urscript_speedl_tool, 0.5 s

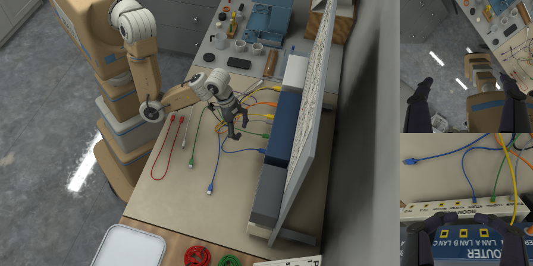R 124 1010 701, 39 90 -20, 45 0 89, 27, tips 0 -22 130, 0 21 131. L -208 620 1438, 0 100 0, 57 0 -82, 126, tips 0 75 146, 0 -74 147. Base. Camera 1177, -2 82 57, 100 3 0

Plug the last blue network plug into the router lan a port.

speedl(in_tool([0.025, -0.205, 0.015, 0.40, -0.17, 0.75]), a=5) # right
rq_move(201) # right
set_thumb([0.000, 0.000, 0.000]) # right
set_index([0.000, 0.000, 0.000]) # right
speedl(in_tool([-0.001, 0.000, 0.001, 0.00, 0.00, 0.00]), a=5) # left
rq_move(0) # left
set_thumb([0.000, 0.000, 0.000]) # left
set_index([0.000, 0.000, 0.000]) # left
set_base([0.000, 0.000, 0.000])
